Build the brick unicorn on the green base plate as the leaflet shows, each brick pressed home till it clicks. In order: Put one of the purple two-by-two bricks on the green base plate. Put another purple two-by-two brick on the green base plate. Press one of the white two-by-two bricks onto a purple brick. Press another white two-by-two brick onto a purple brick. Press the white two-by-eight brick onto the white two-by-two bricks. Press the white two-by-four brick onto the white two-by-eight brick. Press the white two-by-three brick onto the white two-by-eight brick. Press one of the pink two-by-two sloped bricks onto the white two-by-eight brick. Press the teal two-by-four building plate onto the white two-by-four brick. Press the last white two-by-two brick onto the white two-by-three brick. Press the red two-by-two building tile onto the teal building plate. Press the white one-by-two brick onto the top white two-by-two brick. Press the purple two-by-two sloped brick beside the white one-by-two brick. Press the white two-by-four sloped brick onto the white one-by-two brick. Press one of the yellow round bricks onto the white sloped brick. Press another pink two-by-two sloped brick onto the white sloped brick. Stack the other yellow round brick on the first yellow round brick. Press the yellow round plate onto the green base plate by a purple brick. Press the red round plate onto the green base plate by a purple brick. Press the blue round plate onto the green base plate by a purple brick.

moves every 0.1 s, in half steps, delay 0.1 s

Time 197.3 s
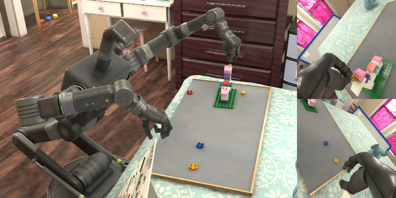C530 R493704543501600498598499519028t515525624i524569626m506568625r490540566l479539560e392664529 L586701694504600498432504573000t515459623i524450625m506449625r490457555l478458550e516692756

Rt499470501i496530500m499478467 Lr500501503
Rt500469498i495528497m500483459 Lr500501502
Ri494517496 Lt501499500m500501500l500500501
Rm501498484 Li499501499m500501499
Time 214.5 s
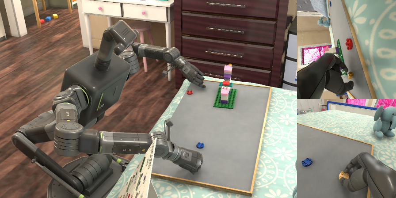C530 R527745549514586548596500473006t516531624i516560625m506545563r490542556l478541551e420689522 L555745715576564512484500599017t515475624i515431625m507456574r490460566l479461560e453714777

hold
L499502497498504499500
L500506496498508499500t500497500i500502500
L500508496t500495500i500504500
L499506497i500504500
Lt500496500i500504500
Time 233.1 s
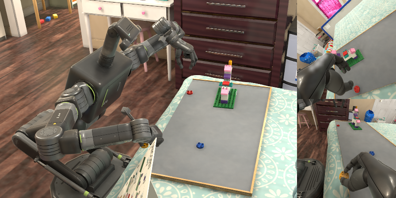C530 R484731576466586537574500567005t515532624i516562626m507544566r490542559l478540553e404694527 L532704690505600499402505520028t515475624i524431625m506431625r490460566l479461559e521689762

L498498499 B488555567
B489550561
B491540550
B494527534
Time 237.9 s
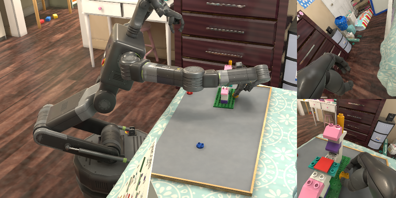C530 R592740679452587514529500596006t515532624i516562625m507545564r490543557l479541552e535698639 L528704811505600501406505467028t515475624i524431625m506431625r490460566l479461559e479689871

hold
hold
R497498501
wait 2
R485498502495504497500
R473500507491506495500
R472502504493506496500
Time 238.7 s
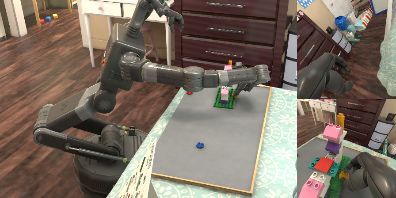C530 R592740679453587514529501596006t515532624i516562625m507545566r490542558l479541553e534698638 L528704811505600501406505467028t515475624i524431625m506431625r490460566l479461559e479689871

R485504502m500499501r500500501l500500501
R495508501
R499508502
R498504499
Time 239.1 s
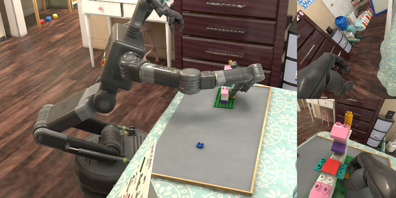C530 R588742679454588512532503595005t515532624i516562625m507544566r490542559l479541554e530697632 L528704811505600501406505467028t515475624i524431625m506431625r490460566l479461559e479689871

R500500496
R501502498t501506498i501493498
R501502503t501507498i501492498m500501499r499500499l500500499
R497500505t500508497i501491497m500501498r499501498l500501498
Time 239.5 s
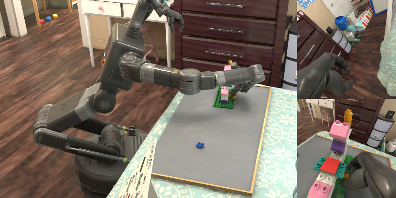C530 R588742679454588513532503595005t516533624i516562625m507544567r490542559l479541554e530698633 L528704811505600501406505467028t515475624i524431625m506431625r490460566l479461559e479689871

R492500505t500510497i501490497m500501497r500501497
R491500499t500512497i501490497l500501498
R490502496
R494502494t501512497
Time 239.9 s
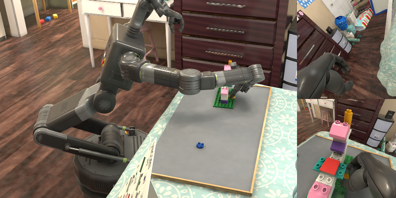C530 R588742680455588513532503595006t515531624i515561625m507545564r490543557l478542552e530698632 L528704811505600501406505467028t515475624i524431625m506431625r490460566l479461559e479689871

R499502495m500500499
R499504497
R500506500
R499512502
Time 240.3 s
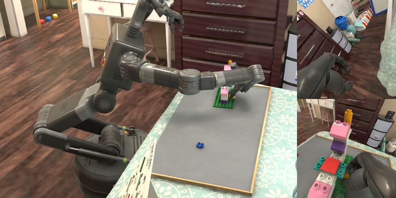C530 R588742679455588513532503595006t515533624i515562626m507545563r490543556l478542551e530698632 L528704811505600501406505467028t515475624i524431625m506431625r490460566l479461559e479689871

R498516499
R498520499
R498520499
R497520498
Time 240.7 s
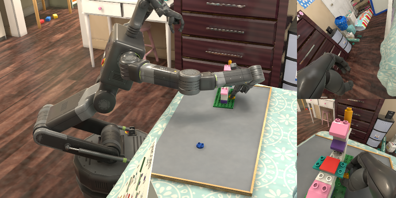C530 R588743680455588513532502595006t516532624i516561625m507545563r490543556l478542551e530698633 L528704811505600501406505467028t515475624i524431625m506431625r490460566l479461559e479689871

R497520498
hold
hold
R497510498
R495502497
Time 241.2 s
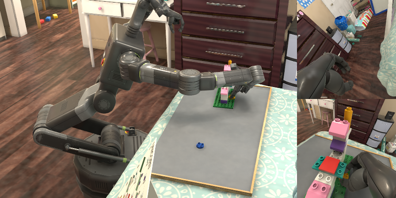C530 R588743680455588513532502595006t516531625i516560625m507545563r490543556l478542551e531699633 L528704811505600501406505467028t515475624i524431625m506431625r490460566l479461559e479689871

R495498497
Re498490499
R497496498t500508498i501494498m500500502r500499502l501499501
Rt500500499i500502499m499499507r500497504l501499503
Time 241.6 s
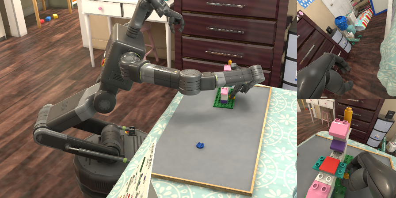C530 R588743680454588513532503595006t515532625i516561625m507545563r490543556l478542551e530698632 L528704811505600501406505467028t515475624i524431625m506431625r490460566l479461559e479689871

Rt500494500i500507500r500498508l501498507
Rt500493500m499499509
Rt499493501i499505501l500499504
Rt500497500r500500502l500500502
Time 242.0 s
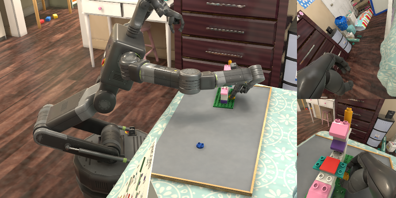C530 R588743680454588513532503595014t515527624i516567625m506543572r490540564l479540558e530697632 L528704811505600501406505467028t515475624i524431625m506431625r490460566l479461559e479689871

Rr500500502
Rl500500501
hold
R498496499
R503480495
R510458487t500502500i500496500
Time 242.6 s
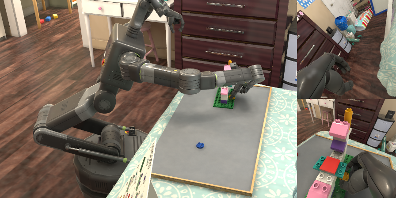C530 R588743679454588513532503595016t515525624i515569626m506543574r490540566l479540559e530697632 L528704811505600501406505467028t515475624i524431625m506431625r490460566l479461559e479689871

R521424478499498497500t500503500i500496499r500500499
R526400469499496497500t500507499i501491498m500501498r500500498l500500498
R524372468499494495500t500499500i500498500m500501500r499500500l500499500
R512360472499494495500t500503499i500496499r499500500e524434561
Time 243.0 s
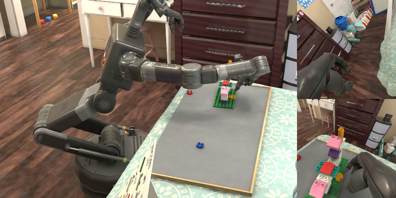C530 R593728675456589512531503595009t515529624i516563625m506544573r490540565l478540558e532693636 L528704811505600501406505467028t515475624i524431625m506431625r490460566l479461559e479689871

R479362492498492492500t500499501i500503501m500500502r500500501
R445378513498492492500i500502500
R414414534498490492500
R402442545500492493500i499501500e435478425
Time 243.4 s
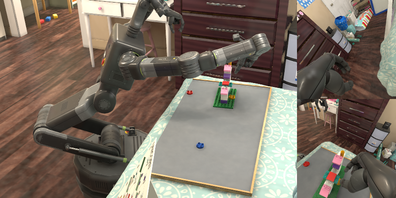C530 R588704674460591509526502596010t515529625i516564625m506544574r490540566l478539559e532681639 L528704811505600501406505467028t515475624i524431625m506431625r490460566l479461559e479689871

R389466554500492493500
R375482562500492493500
R364502569501490491500
R363524571501490491500e440518445
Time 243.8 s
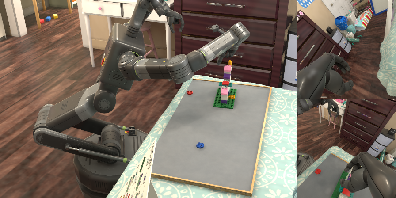C530 R567698684465593505521502598011t515528625i515565625m506544575r490540566l478539559e519678625 L528704811505600501406505467028t515475624i524431625m506431625r490460566l479461559e479689871

R370550566501490491500e447520453
R385580558501490491500e454526460
R406608546500492493500e465536465
R435628533501492494500e475546473
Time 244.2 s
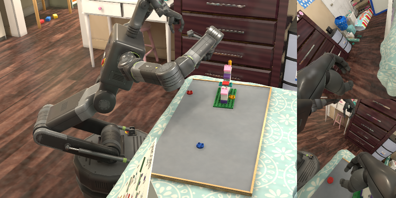C530 R544709696471596503514501599011t515528625i515565625m506544575r490540566l478539559e509682615 L528704811505600501406505467028t515475624i524431625m506431625r490460566l479461559e479689871

R460634520503494495500e485548482
R477626511503494495500e493544489
R488598504e497532493
R493570500
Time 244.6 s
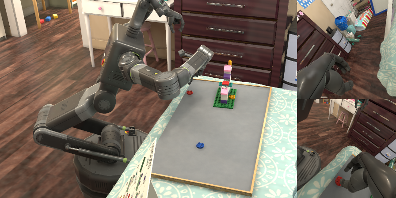C530 R537733699474597502510500600011t515528625i515565625m506544575r490540566l478539559e505690611 L528704811505600501406505467028t515475624i524431625m506431625r490460566l479461559e479689871

R497542501
R497518501
hold
hold
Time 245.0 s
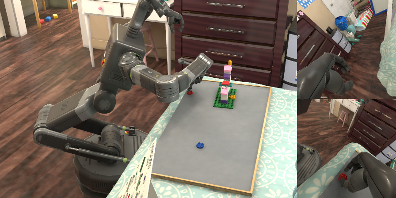C530 R537741700474597503510500600011t515528625i515565625m506544575r490540566l478539559e505693611 L528704811505600501406505467028t515475624i524431625m506431625r490460566l479461559e479689871

R501508498500504500500
R503518499500508500500
R503522499
R500516500
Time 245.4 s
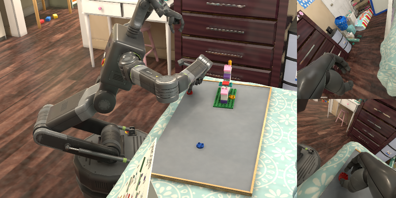C530 R537743700474597503513500599011t515528625i515565625m506544575r490540566l478539559e505694610 L528704811505600501406505467028t515475624i524431625m506431625r490460566l479461559e479689871

R500508500
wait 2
Rt499504499i500498500
R498500499t499506499i500496500
Rt500504500
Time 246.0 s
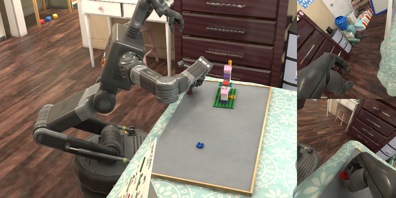C530 R537745700474597503513500599011t515529625i515565625m506544575r490540566l478539559e505695610 L528704811505600501406505467028t515475624i524431625m506431625r490460566l479461559e479689871

Rt500501500i501495500
Ri501495500
Ri501495500
Ri500496500
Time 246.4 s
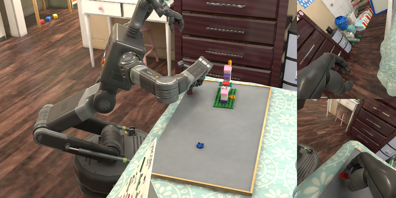C530 R537744700474597503513500599007t515530625i516561626m506544574r490540566l478539559e505695610 L528704811505600501406505467028t515475624i524431625m506431625r490460566l479461559e479689871

Rt500506499i500496499m500500499
Rt501509497i501493497m500500497r500500498l501501498
R498504499r500500497
R498506499t500510498i501491497m500500497l501500497
Rt500511498i501490497m500500497r500500497l500500498
R497508498t500512498i501489497m500500497r500500497l500500498
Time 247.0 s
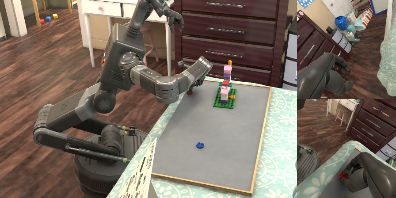C530 R537744700474597504513500599006t515531624i516560625m506544572r490540563l479539557e505695610 L528704811505600501406505467028t515475624i524431625m506431625r490460566l479461559e479689871

Rt501513496i502487496m500500497r500500497l500501498
hold
Rt501514496m500500497r500501497l501501498
hold
Rt501514496m500500497r500501497l500501498
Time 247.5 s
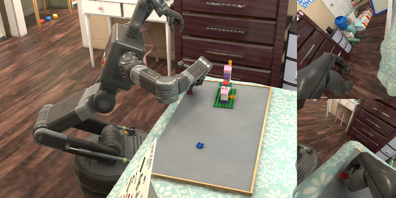C530 R537744700475597504513500599006t515531625i516559626m506544568r490540560l479540554e505695610 L528704811505600501406505467028t515475624i524431625m506431625r490460566l479461559e479689871

R497498498
R497482498m500500497r499501498l500501498
R500450496498502499500
R504412493t501512497i502488496m500501498r500501499e498470503
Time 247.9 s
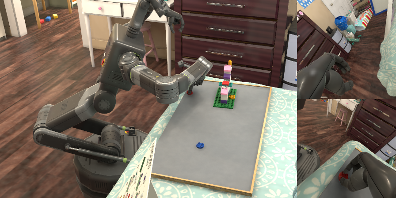C530 R537744700474597503513500599006t515531625i516560626m506544564r490541557l479541552e505695610 L528704811505600501406505467028t515475624i524431625m506431625r490460566l479461559e479689871

R517386484500504500500t500508498i501492498m500501500r500501500e496462502
R532376470500506500500t500507498i501493498m500500502r500501501l500499501e500460507
R555386449500508500500r500500502l500499502
R575404431500508500500t500508498i501491497
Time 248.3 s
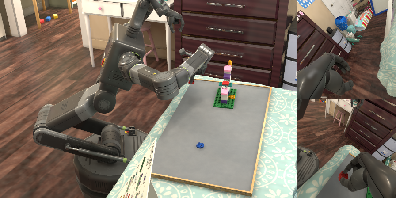C530 R540725697475597504516500599006t515531625i516560626m506545563r490542556l478542551e504689610 L528704811505600501406505467028t515475624i524431625m506431625r490460566l479461559e479689871

R591432417500508500500t501510498i502490497
R603454408500508500500t501511497i502489496m500500499r500501499l500501499
R606480403500510500500t501512497i502488496r500501498e531488519
R607500401498510499500t501513496i502487495m500500498
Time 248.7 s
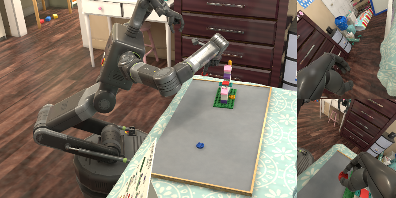C530 R557711682475597506521499598006t515531625i516560626m506545565r490542558l478541553e506686612 L528704811505600501406505467028t515475624i524431625m506431625r490460566l479461559e479689871

R606522403499510497500
R601544407499508497500
R581570425498508499500l500500499
R554592451
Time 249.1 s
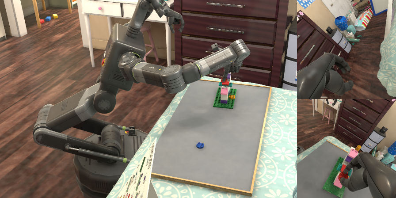C530 R577713665476597508527498596006t515531625i516560626m506545563r490543556l478542552e513686617 L528704811505600501406505467028t515475624i524431625m506431625r490460566l479461559e479689871

R524602480497506498500e507532500
R499600502e493532489
R485580512t501512496i501488496e482526484
R484560514t501513496i501487496e486522489
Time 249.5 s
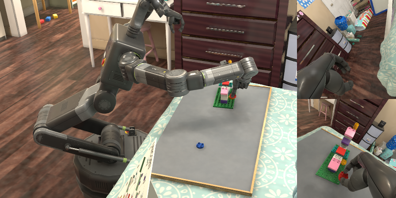C530 R584731659476597508531499595006t515531625i516560626m506545563r490543556l478542551e515692618 L528704811505600501406505467028t515475624i524431625m506431625r490460566l479461559e479689871

R489536510t501510497i501490497
Rt500507498i501493498m500500501l501500501
Rm500500502r500499502l501499502
Rm500500503
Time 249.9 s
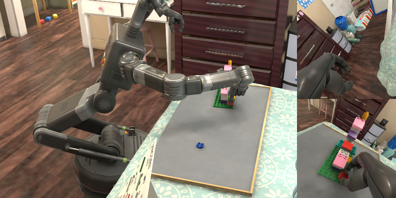C530 R582740661477597508531500595006t515531625i515560626m506545563r490543556l478542551e514695616 L528704811505600501406505467028t515475624i524431625m506431625r490460566l479461559e479689871

Rr500499502l501499502
hold
R498502499
R498508499498500499500
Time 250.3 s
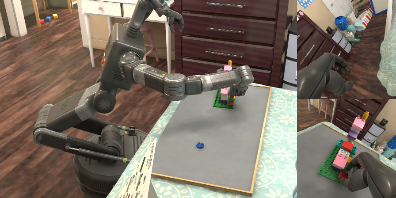C530 R582740661477597508531500595006t515531624i515560626m506544566r490542559l479540553e514695616 L528704811505600501406505467028t515475624i524431625m506431625r490460566l479461559e479689871

R497510501
R499508502
R500504500
R502502497
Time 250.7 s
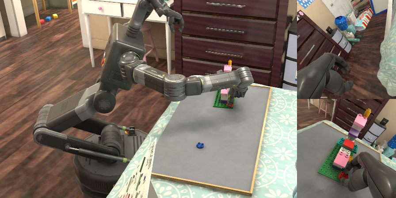C530 R582742661477597507531500595006t515532624i515560626m506545566r490542559l479540553e513695616 L528704811505600501406505467028t515475624i524431625m506431625r490460566l479461559e479689871

R502500501
R501500503t500508498i501491497m500500501
R497500505t501509498m500499500
R493500503t501511498i502490497m500500499r499501499l500501499
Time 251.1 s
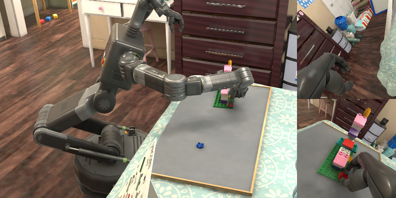C530 R582742661477597507531500595006t515531625i516559626m506544566r490542559l479540553e514695616 L528704811505600501406505467028t515475624i524431625m506431625r490460566l479461559e479689871

R493500500t501512497i502489497m500501498r499501498
R492500498t501513496i502488496m500501498l500501498
R495502497t501513496i502487496m500500498r500501498
R498502496
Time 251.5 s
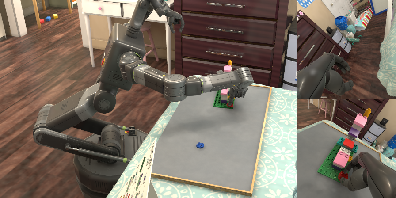C530 R582742661478597507531500595005t515532625i516560626m507545564r490543557l478542552e513695616 L528704811505600501406505467028t515475624i524431625m506431625r490460566l479461559e479689871

R498502499i502486495m500500499
R499504502
R499510502
R499516502
R498520499
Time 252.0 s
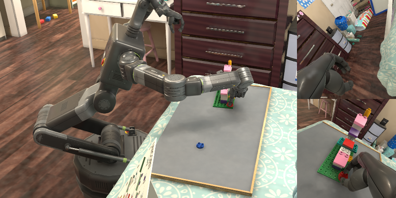C530 R582742661478597507531500595006t515531625i516559626m507545563r490543556l478542551e514696616 L528704811505600501406505467028t515475624i524431625m506431625r490460566l479461559e479689871

R498520499
hold
hold
hold
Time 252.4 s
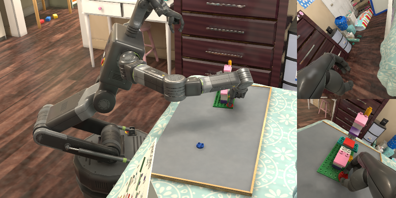C530 R582743661478597508531500595006t515531625i516559626m507545563r490543556l478542551e514696616 L528704811505600501406505467028t515475624i524431625m506431625r490460566l479461559e479689871

hold
R497508498
R497500498
R497498498
R497496498i502488496
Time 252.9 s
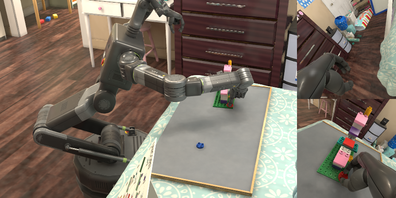C530 R582743661477597507531500595006t515531625i516559626m507545563r490543556l478542551e514696616 L528704811505600501406505467028t515475624i524431625m506431625r490460566l479461559e479689871

Rt500509497i501493497m500500502r500499501l500499501
Rt500501499i500502499m500498504r500499504l501498505
R497496501t500495500i500508500m500499507r500498505
Rt500493500i500509500r500498508l501499506
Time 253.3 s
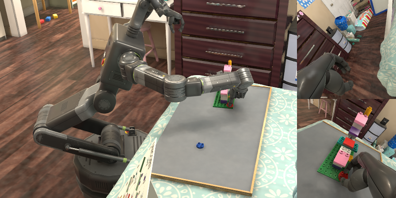C530 R582743661477597507531500595006t515532624i516561625m507544566r490542559l479540554e514696616 L528704811505600501406505467028t515475624i524431625m506431625r490460566l479461559e479689871

Rt500493500i499507500m500500503
Rt500497500m500500502r500499503l500500503
Rm500500502r500500501
Rr500500501
Rm499500502
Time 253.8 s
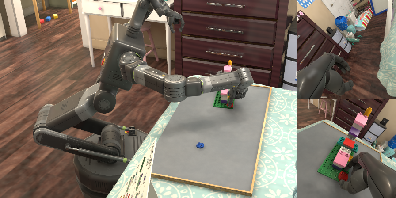C530 R582742661477597507531500595016t515525624i515569625m507544572r490540566l479539559e513696616 L528704811505600501406505467028t515475624i524431625m506431625r490460566l479461559e479689871

R498496499i500499500m499500502
R496482488m500500502
R489468472500502500500t500503500i500498500
R470460442500516500500e457486471
R453462415500534500500t501507499i501494499m500500499r500500498l500500499
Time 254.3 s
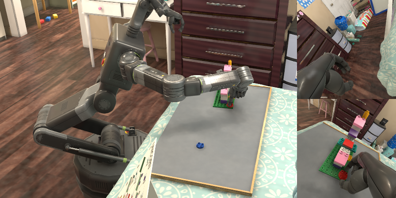C530 R581739657477597507532500595014t515526624i515568625m507543574r490540566l479539559e512695615 L528704811505600501406505467028t515475624i524431625m506431625r490460566l479461559e479689871

R440472398500552500500t500499500i500499500m500500501r500500499l500499500
R436480393502564501500t500503499i500497499m499500500
R435488395502572501500t499499501i499500501m500500501r500500501l500500501
R438490401502574501500t500502500i500498500
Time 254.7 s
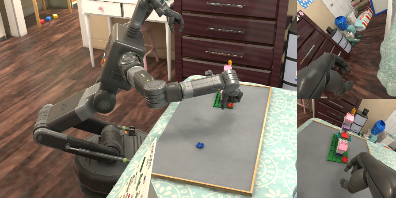C530 R571734639481597515562500578010t515529624i515565625m506543574r490540565l478539559e494696605 L528703811505600501406505467028t515475624i524431625m506431625r490460566l479461559e479689871

R440492407500576500500t501506499i501494499m500500498r500500498l501501498
R440492410500576500500t500499500i500501500m500500501r500500501l501500500
R439496411502576501500m500500501r500500501
R439496411502576501500i499503501e398536501
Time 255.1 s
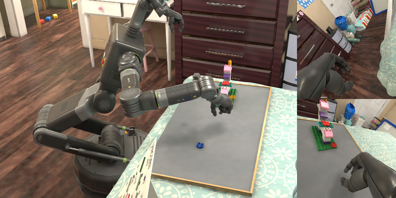C530 R560733621491597523592499538007t515531624i516563625m506543574r490540565l479539559e469701599 L528704811505600501406505467028t515475624i524431625m506431625r490460566l479461559e479689871

R438498410502576501500e403538509
R437498408500576500500
R435502404500572500500
R431506402500568500500
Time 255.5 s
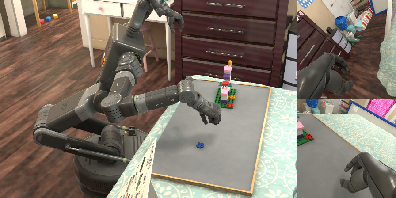C530 R549733603503597526599500489011t515529624i515565626m507543574r490540566l479539560e451708601 L528703811505600501406505467028t515475624i524431625m506431625r490460566l479461559e479689871

R436514409500556500500
R445522422500546500500e452516517
R464530448500526500500e472510511
R482532472500512500500e484508507
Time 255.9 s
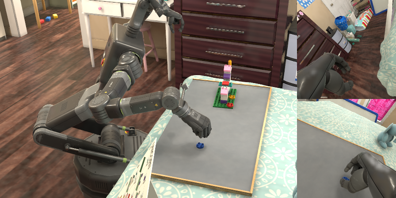C530 R538737586512596523589500455011t515528624i515565626m507543574r490540566l479539560e438710604 L528704811505600501406505467028t515475624i524431625m506431625r490460566l479461559e479689871

R492522490e493502503
hold
hold
hold
